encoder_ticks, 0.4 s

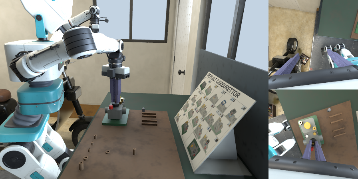R joints 119 42 -109 113 -70 83 17, 406 -172 124, 0 0 -100, 75 -66 0, 15. L joints 169 66 -136 98 -59 115 -153, 336 414 318, 0 0 -100, 0 -100 0, 128. Torso joints 298. Base. Camera 293 -1062 455, 21 93 -29, 98 -22 2
3397,2528,807,3329,1247,2994,2242,15,3975,2794,498,3158,1379,3360,302,128,298,0,0,2048

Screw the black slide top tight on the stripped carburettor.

3396,2527,807,3328,1247,2994,2243,0,3975,2793,498,3158,1379,3360,302,128,298,0,0,2048
